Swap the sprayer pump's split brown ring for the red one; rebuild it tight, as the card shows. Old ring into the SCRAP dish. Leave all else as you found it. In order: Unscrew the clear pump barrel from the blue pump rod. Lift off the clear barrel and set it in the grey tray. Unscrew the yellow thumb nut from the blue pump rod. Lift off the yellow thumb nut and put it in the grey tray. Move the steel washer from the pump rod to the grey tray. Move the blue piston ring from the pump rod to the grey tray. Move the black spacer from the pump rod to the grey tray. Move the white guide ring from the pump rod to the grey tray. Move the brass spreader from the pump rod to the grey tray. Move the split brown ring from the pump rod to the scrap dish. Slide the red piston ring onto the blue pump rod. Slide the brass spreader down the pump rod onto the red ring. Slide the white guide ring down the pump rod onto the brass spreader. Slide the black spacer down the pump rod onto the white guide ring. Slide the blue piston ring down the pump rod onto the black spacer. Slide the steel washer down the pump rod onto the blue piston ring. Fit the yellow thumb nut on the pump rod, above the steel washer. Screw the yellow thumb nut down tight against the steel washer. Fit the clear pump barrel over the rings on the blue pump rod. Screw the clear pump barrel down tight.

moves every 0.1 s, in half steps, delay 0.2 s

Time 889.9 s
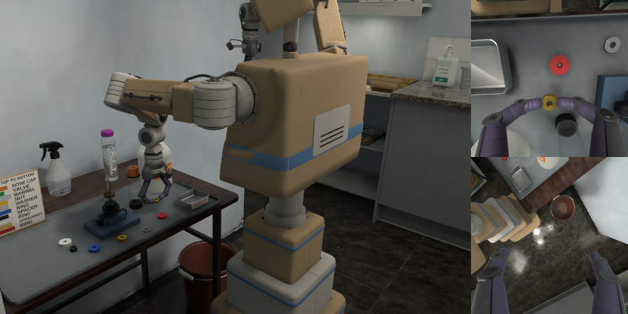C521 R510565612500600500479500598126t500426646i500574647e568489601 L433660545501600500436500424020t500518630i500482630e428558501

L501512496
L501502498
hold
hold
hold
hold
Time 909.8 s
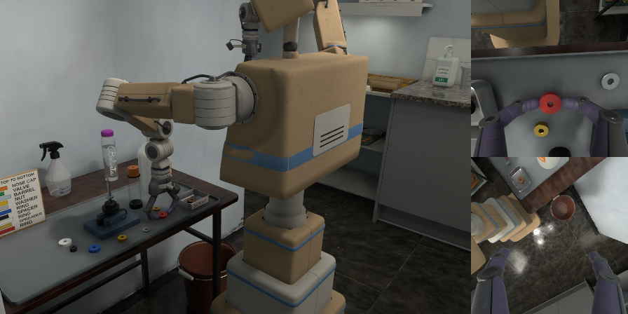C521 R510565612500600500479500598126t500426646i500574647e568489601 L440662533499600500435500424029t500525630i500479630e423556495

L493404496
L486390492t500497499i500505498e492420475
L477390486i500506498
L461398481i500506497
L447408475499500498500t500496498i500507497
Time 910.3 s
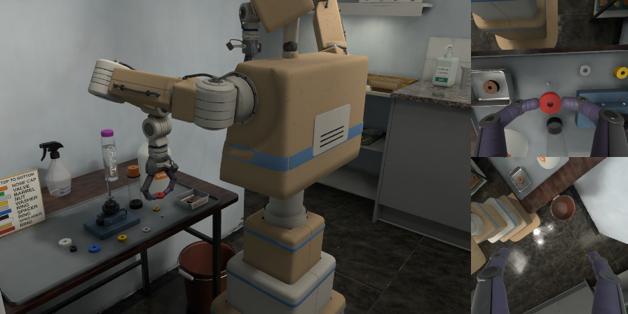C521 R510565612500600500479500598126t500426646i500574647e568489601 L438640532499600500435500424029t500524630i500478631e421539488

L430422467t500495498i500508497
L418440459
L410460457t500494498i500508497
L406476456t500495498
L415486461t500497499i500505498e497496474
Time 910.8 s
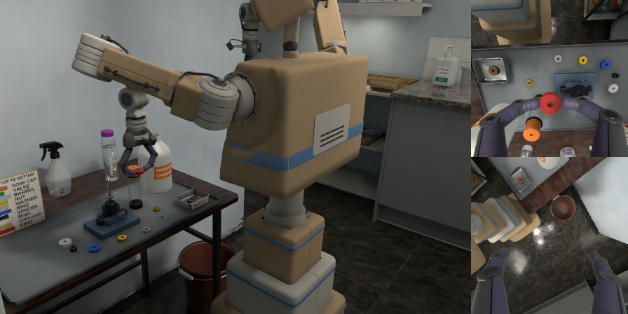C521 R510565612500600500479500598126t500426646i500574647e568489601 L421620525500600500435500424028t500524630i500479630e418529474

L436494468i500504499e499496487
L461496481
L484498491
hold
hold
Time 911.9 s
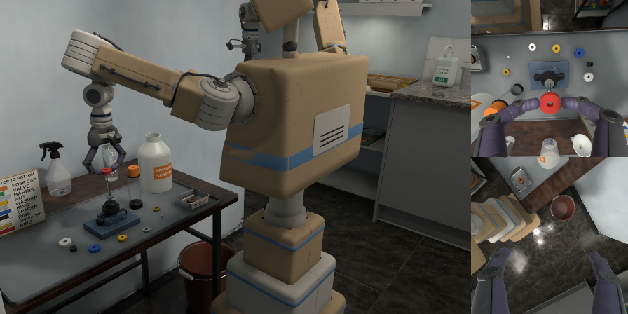C521 R510565612500600500479500598126t500426646i500574647e568489601 L404619517500600500435500424029t500524630i500479631e417529469

L502536499
L502552499
L502562499
L502564499
L502546499
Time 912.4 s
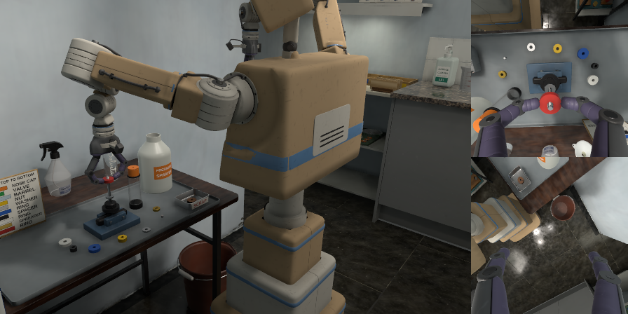C521 R510565612500600500479500598126t500426646i500574647e568489601 L404629517500600499435500424029t500524630i500479631e416536470

L502524499
L502506499
hold
hold
Lt500498500i500504499
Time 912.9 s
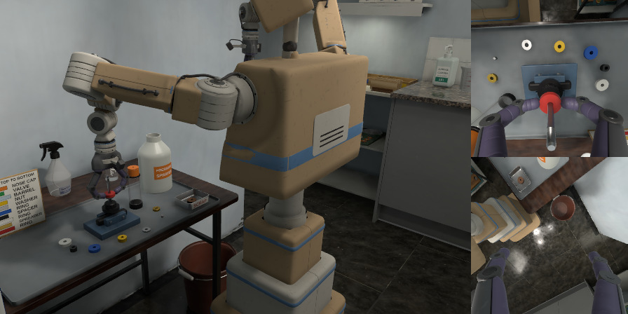C521 R510564612500600500479500598126t500426646i500574647e568489601 L404638517500600500435500424029t500524630i500479631e415540471

Lt500499500i500501500
L502498499500498500500t500501500i500499500
L505496497t500503500i500497500
L521494485t500505500i500495500
L538494475
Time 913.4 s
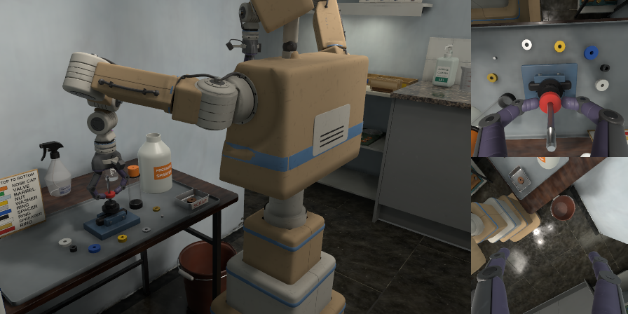C521 R510565612500600500479500598126t500426646i500574647e568489601 L404638517500600500436500423032t500526630i500477631e415540471

L553498487t500502500i500496500e499494489
L563504513e503498519
L566512549t500499500
L565522575500500500500
L561530591
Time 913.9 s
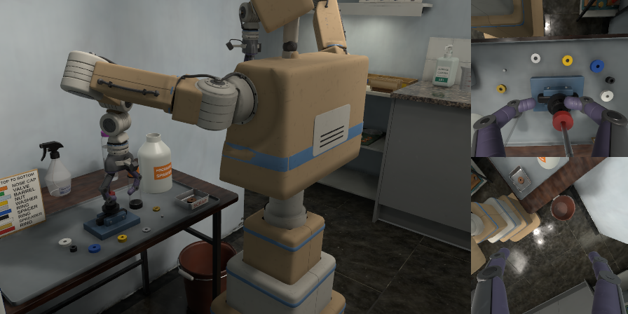C521 R510564612500600500479500598126t500426646i500574647e567489601 L417639518500600500436500423040t500529630i500472631e416540473

L558536594
L550544590
L542552582502502501500
L528552557
L517544529e525532538
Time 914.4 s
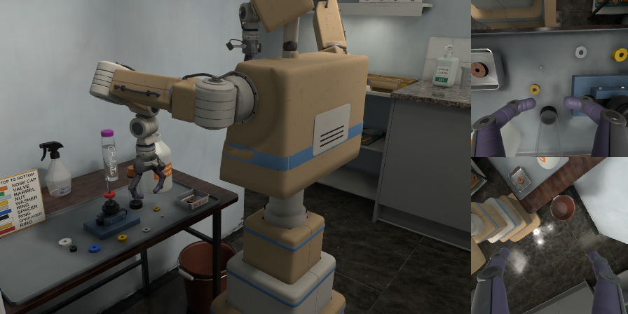C521 R510565612500600500479500598126t500426646i500574647e568489601 L431649541500600499436499423040t500529630i500472631e424550496

L506524508
hold
L499498498
hold
L501500498t500498500i500501500
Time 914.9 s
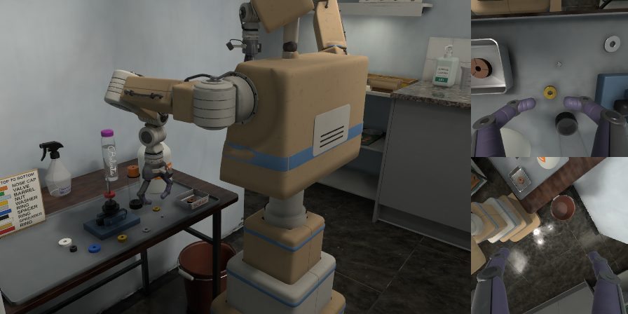C521 R510564612500600500479500598126t500426646i500574647e568489601 L433656545500600500435500424040t500529630i500472631e428554501

L501518498t500497499i500504498
L501534496t500496500i500504500
L501534496t500498499i500503499
L501520498t500499500i500501500
Li500503499
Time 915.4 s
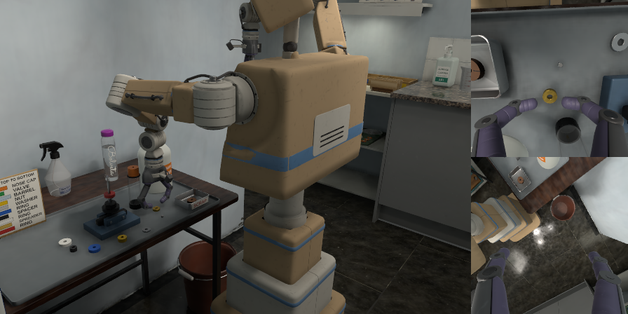C521 R510565613500600500479500598126t500426646i500574647e568489601 L433661545500600500435500424033t500525630i500475630e428558502

Lt500502500i500500501
Lt500499499i500503499
Lt500499500i500499500
Lt500495500i500505500
hold
Lt500496501
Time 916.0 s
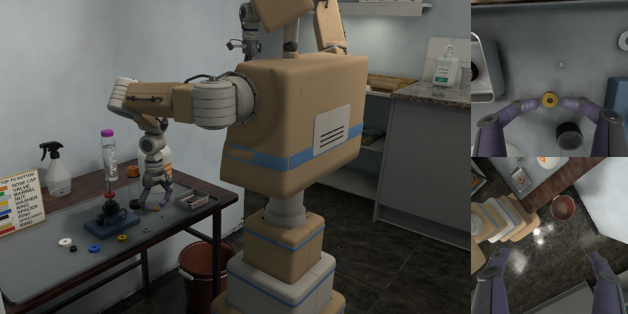C521 R510565612500600500479500598126t500426646i500574647e568489601 L433662545500600500435500424029t500524629i500477630e429559502

Li500505500
Lt500498500i500505500
Lt500497500i500505500
Lt500496500i500505500
Lt500499499i500502499
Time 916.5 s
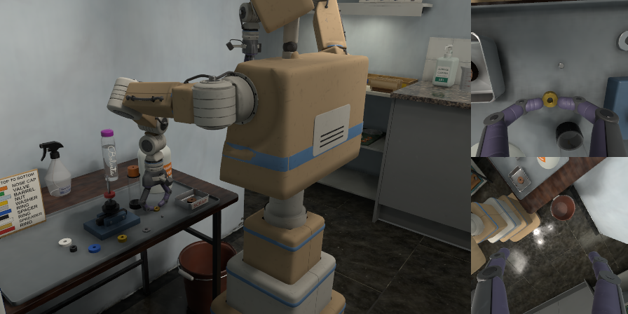C521 R510565612500600500479500598126t500426646i500574647e568489601 L433662545500600500435500424019t500519630i500484631e429559502

Lt500498498i500505497
hold
Lt500496498i500507497
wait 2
L502496499i500506497
L501492498
L501482498
L501472496
L501456498
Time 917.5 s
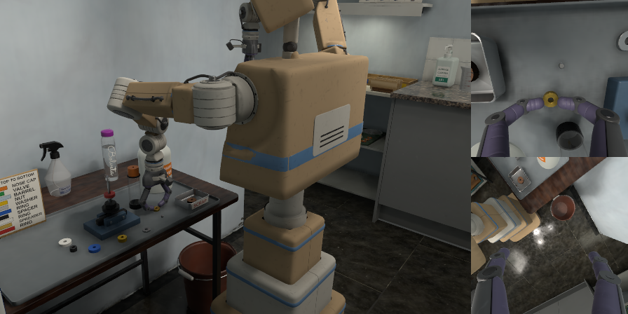C521 R510565613500600500479500598126t500426646i500574647e568489601 L432662545500600500435500424018t500520630i500485631e428558501

L499438496
L495414495
L493398488e489430478
L484388481e491420473
L476394473
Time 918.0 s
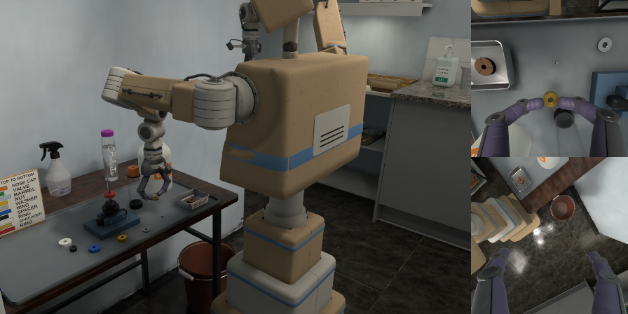C521 R510565612500600500479500598126t500426646i500574647e568489601 L432647544499600500435500424018t500520630i500485631e425546497

L462398463
L452414448
L438430436
L432452430
L426468427
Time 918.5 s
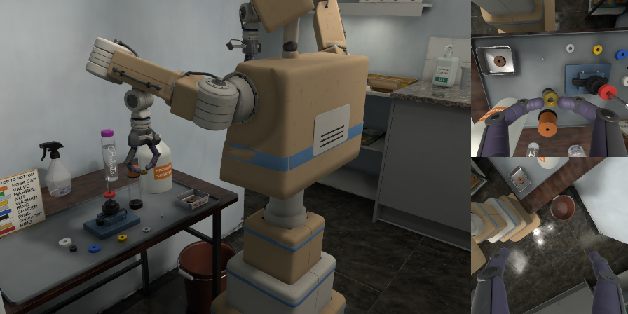C521 R510565612500600500479500598126t500426646i500574647e568489601 L423622536499600501435500424018t500520630i500484631e421531483

L428482427
L444492439
L460496456e497496474
L481496478
hold
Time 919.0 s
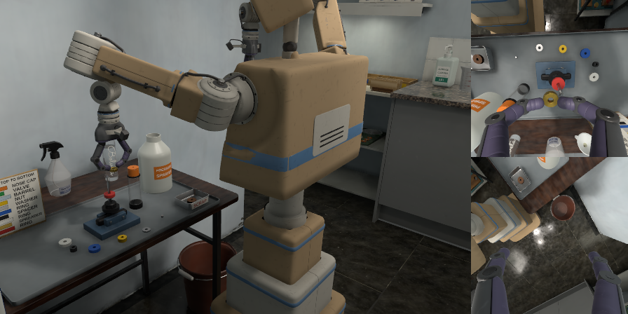C521 R510565612500600500479500598126t500426646i500574647e568489601 L405617519500600500435500424018t500520630i500485631e418529468

hold
hold
L504506501
L503512503
L503516503
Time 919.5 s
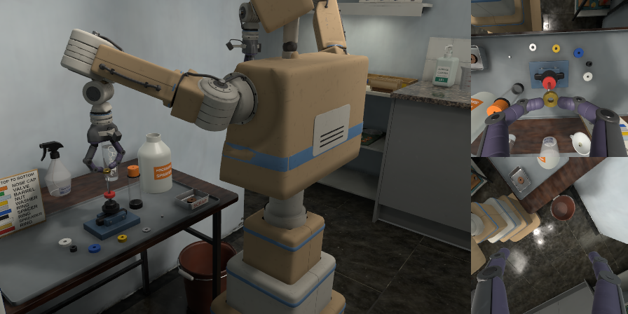C521 R510565612500600500479500598126t500426646i500574647e568489601 L404617517500600500435500424018t500520630i500485631e418528468

L502518501
L502530499
L502542499
L502554499
L502552499
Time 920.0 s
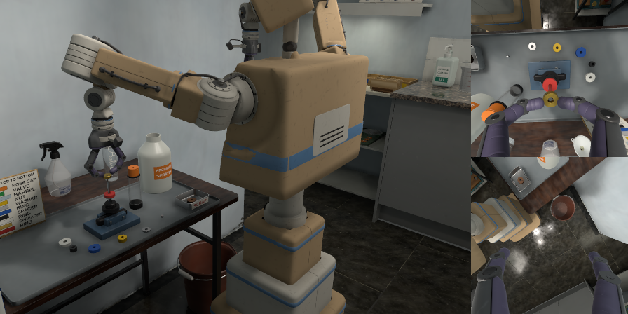C521 R510565612500600500479500598126t500426646i500574647e568489601 L404623518500600500435500424018t500520630i500485631e416533470

L502538499
L502520499
L502506499
hold
hold
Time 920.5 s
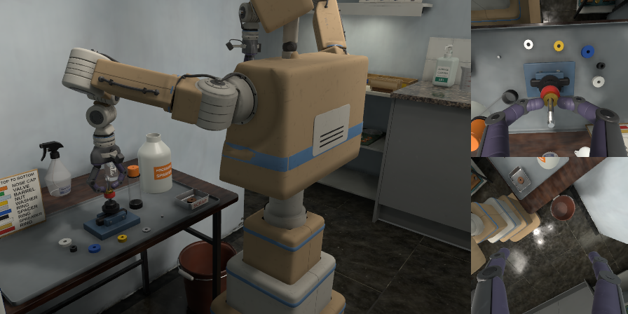C521 R510565612500600500479500598126t500426646i500574647e568489601 L404633518500600500435500424018t500519630i500485631e415538471

Lt500498499i500503499
Lt500499500i500501500
Lt500502500i500498500
L505496497500498500500t500505500i500495500
L521496485t500511500i500488500
L533494469t500508500i500488500
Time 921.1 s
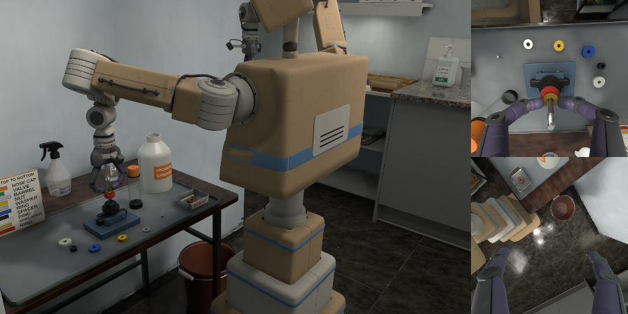C521 R510565612500600500479500598126t500426646i500574647e568489601 L404633518500600500435500424019t500520630i500484631e415538471

L519500453
L493510442e496502460
L456524439e496512462
L429532440e494532467
L412540441500502500500e495540480
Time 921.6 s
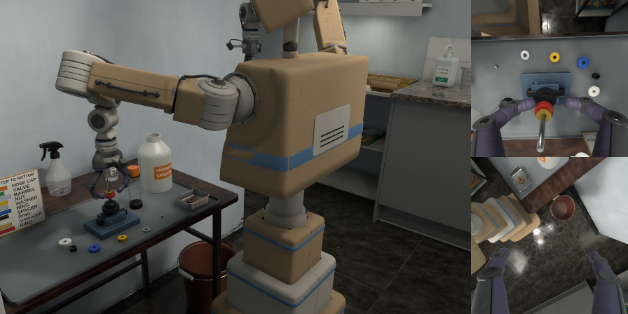C521 R510564612500600500479500598126t500426646i500574647e568489601 L405635508500600500436500423041t500529630i500472631e414539460

L409546445e496546493
L413554452e495554509
L422558460e498560522
L445558473e501556529
L473548486e502546525
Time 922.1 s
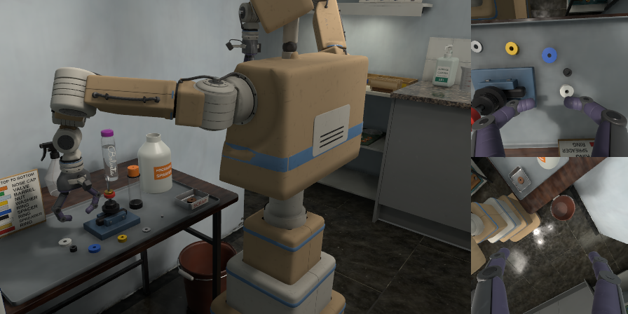C521 R510564612500600500479500598126t500426646i500574647e568489601 L383647494501600500435501424041t500529630i500471631e413551459

L491526495
hold
hold
hold
hold
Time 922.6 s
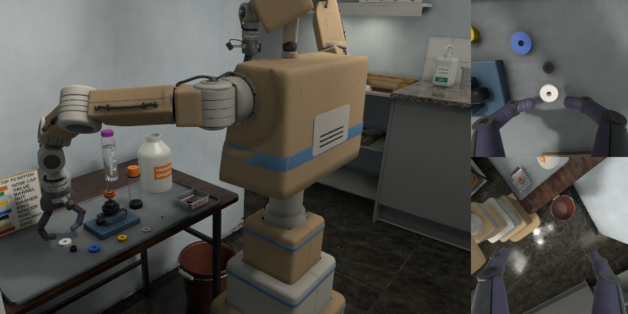C521 R510564612500600500479500598126t500426646i500574647e568489601 L377656491500600500435500424041t500529630i500471631e413556461

hold
L504496501
hold
L504496501
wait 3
L504522501
L504546499
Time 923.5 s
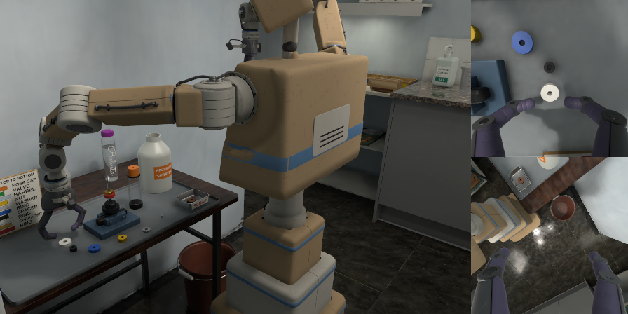C521 R510564612500600500479500598126t500426646i500574647e568489601 L377656492500600500435500424041t500529630i500471631e413556461

L504544499
L502522499
hold
hold
hold
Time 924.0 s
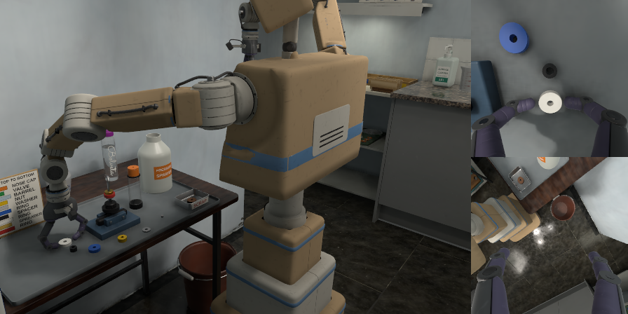C521 R510564612500600500479500598126t500426646i500574647e568489601 L377664492500600500435500424041t500529630i500471631e414562464

hold
Li500501500
L502498499
hold
L503498497
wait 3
Lt500495500i500505500
hold
Lt500495500i500505500
Li500505500
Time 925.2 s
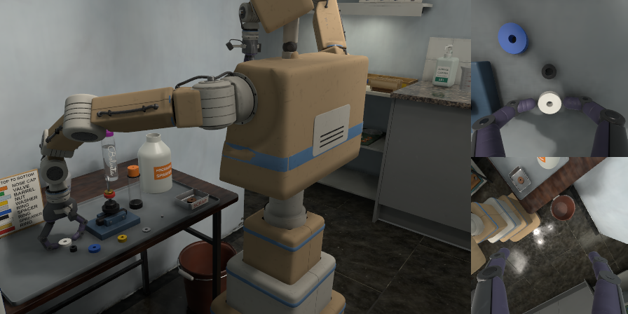C521 R510565612500600500479500598126t500426646i500574647e568489601 L377664491500600500435500424035t500526630i500474630e414562464

L504498501t500498500i500505500
Lt500501499i500502499
Lt500499498i500504498
Lt500497498i500507497
hold
Lt500495499
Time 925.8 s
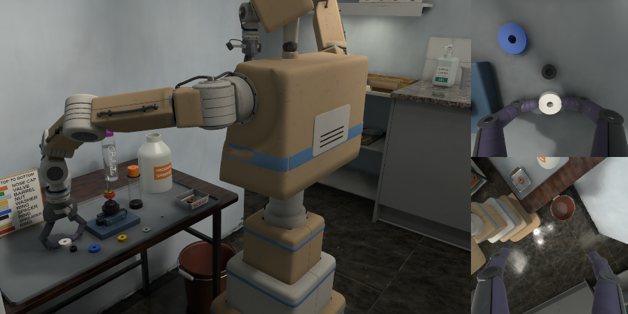C521 R510565612500600500479500598126t500426646i500574647e568489601 L377664492500600500435500424031t500525629i500478630e414562464

Lt500497500i500503500
Li500502500
hold
L502490501i500503499
L502478501
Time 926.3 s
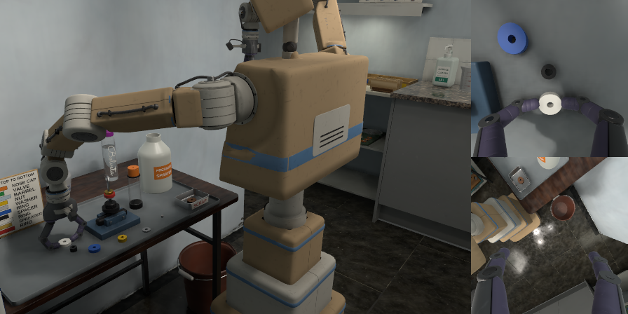C521 R510564612500600500479500598126t500426646i500574647e568489601 L377664492500600500435500424030t500525630i500478630e414562464

L502460501
L504444501
L506426502498500499500
L509408505
L514394510
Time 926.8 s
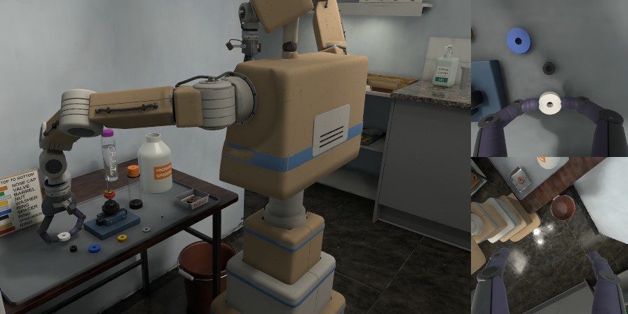C521 R510564612500600500479500598126t500426646i500574647e568489601 L377656492500600500435500424030t500524630i500478630e413555460

L521390516i500505498
L531394525t500497499i500506498
L542402538t500496498i500507497e506444508
L554416552t500495498i500507497e509442521
L564436563i500508497e511444536
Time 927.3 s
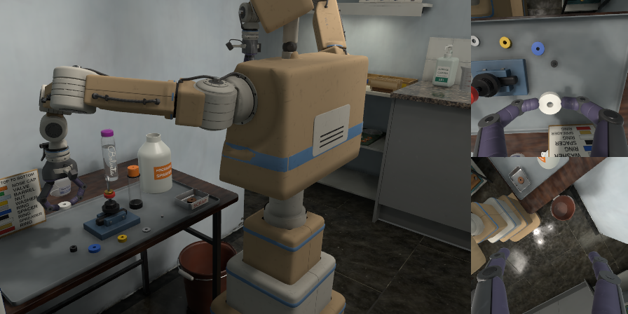C521 R510564612500600500479500598126t500426646i500574647e568489601 L382630496499600500435499424030t500524630i500478630e414541456

L571456569e511458544
L574472572i500507498e510474548
L568484564501502498500t500496499i500506498e507488543
L552492547t500498499i500503499e506492539
L532496529i500504499e505494528
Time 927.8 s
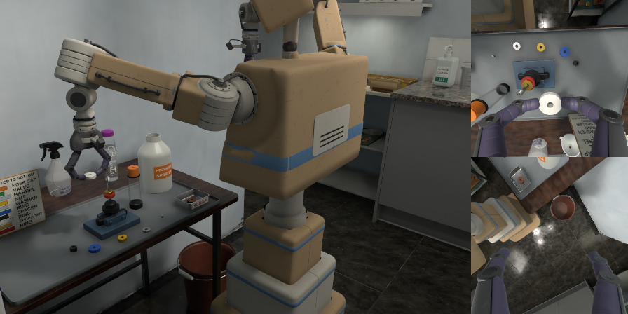C521 R510565612500600500479500598126t500426646i500574647e567489601 L398618512499600499435499424029t500524630i500478630e416531466

L515498512e504494516
Le501500504
hold
hold
hold
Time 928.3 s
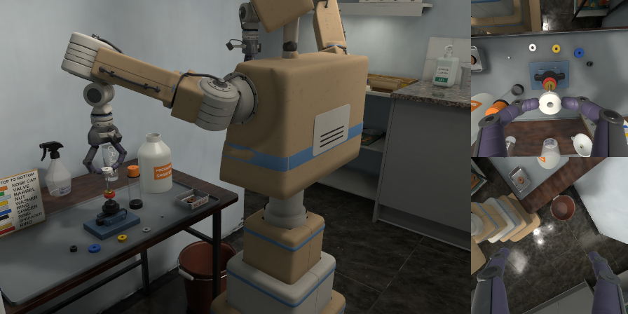C521 R510565612500600500479500598126t500426646i500574647e568489601 L404618518500600500435500424030t500524630i500478631e417530469

L504506499
L507514498500498500500
L505518497
L502518499
L502526499
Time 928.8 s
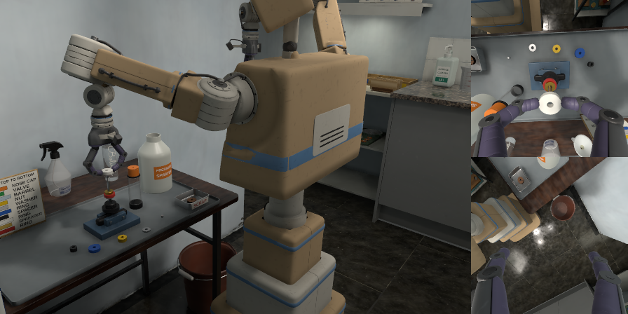C521 R510565612500600500479500598126t500426646i500574647e568489601 L404620517500600500435500424030t500524630i500478631e417532469

L502536499
L502546499
L502544501
L502532499
L502518499
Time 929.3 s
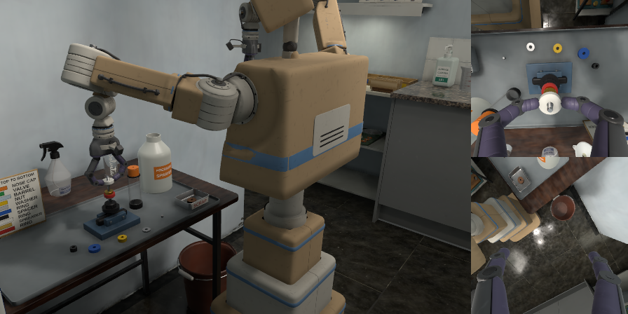C521 R510565612500600500479500598126t500426646i500574647e568489601 L404629517501600500435500424030t500524630i500478631e415537470

L502506499
L502500499
hold
hold
Lt500499500i500502499
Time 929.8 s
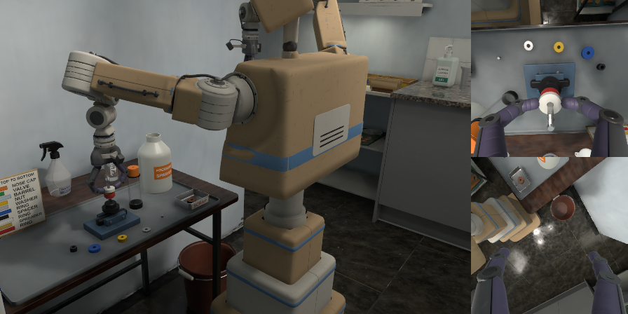C521 R510565612500600500479500598126t500426646i500574647e568489601 L404633517500600500435500424030t500524630i500478631e415539470

Lt500501500i500501500
Lt500502500i500498500
L505496497t500504500i500496500
L521494485502498501500t500505500i500493500
L534494468t500503500
L526500449500500500500t500501500i500497500
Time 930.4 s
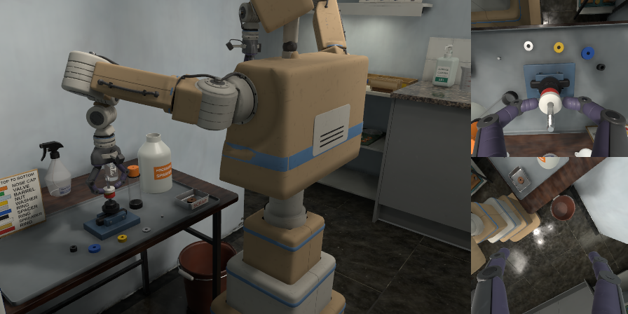C521 R510565612500600500479500598126t500426646i500574647e568489601 L405633516500600500436500423038t500529630i500474631e415539469

L505510435e497500449
L475522425
L451532419
L437542419
L433548424e498540460
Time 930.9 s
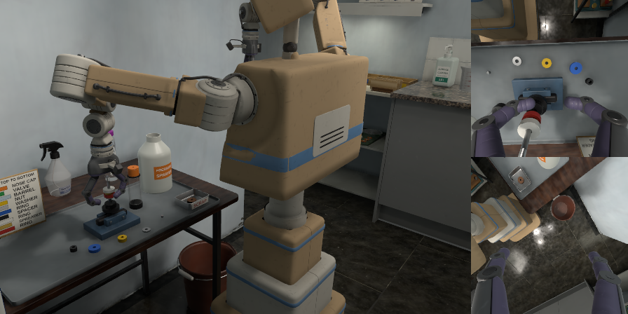C521 R510565612500600500479500598126t500426646i500574647e568489601 L403637500500600500436500423042t500530630i500471631e414541454

L435556433
L441562441499502502500
L460556462e500544500
L480544480e499542504
L495524495e500522506
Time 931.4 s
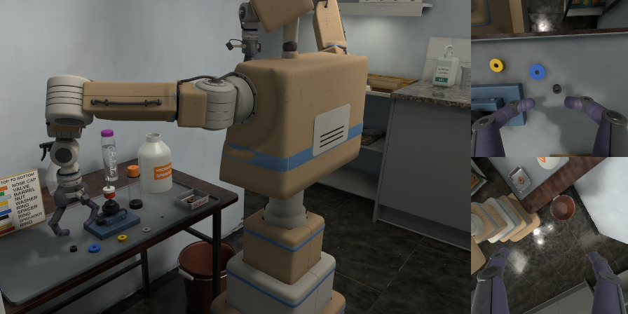C521 R510565612500600500479500598126t500426646i500574647e568489601 L388652484501600500435501424042t500530630i500471631e414551448

L500506500e501508504
Le501502502
hold
hold
hold
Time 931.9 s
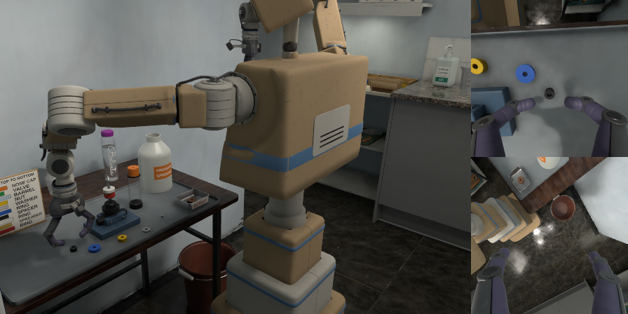C521 R510564612500600500479500598126t500426646i500574647e568489601 L386656484500600500435500424042t500530630i500471631e414554448

hold
L503496503
hold
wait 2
L502522501t500493500i500505500
L501546502
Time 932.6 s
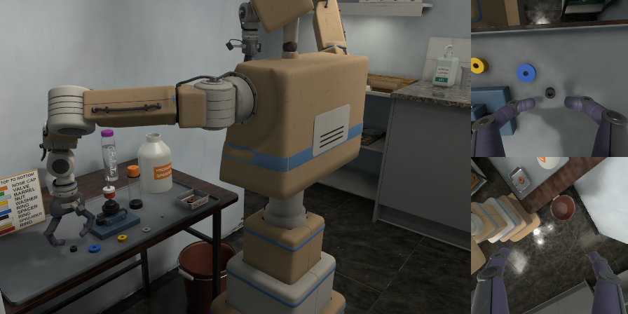C521 R510564612500600500479500598126t500426646i500574647e567489601 L387656484500600500435500424042t500530630i500471631e414554448

L502544501i500505500
L502524501i500505500
Lt500499500
Lt500503500i500501500
Lt500500499i500504498
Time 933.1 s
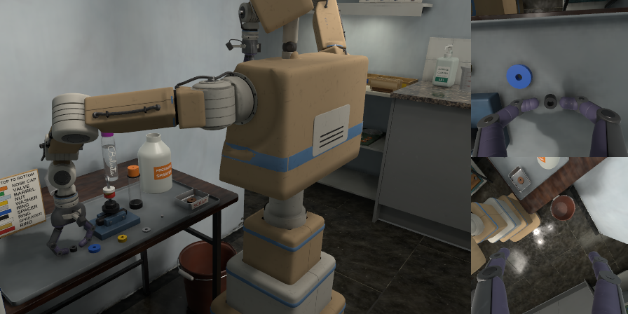C521 R510564612500600500479500598126t500426646i500574647e568489601 L386664484500600500435500424028t500523630i500478631e414559451

Lt500497498i500508497
Lt500495500i500505500
Lt500496501i500503501
Lt500497501i500503501
Lt500497501i500504501
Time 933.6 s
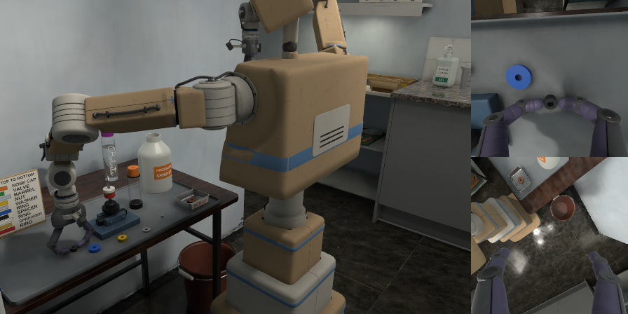C521 R510564612500600500479500598126t500426646i500574647e568489601 L386664484500600500435500424019t500520630i500484630e414559451

Lt500496500i500504500
L502498501t500500499i500501499
Lt500498498i500504497
Lt500497497i500507495
Lt500496498
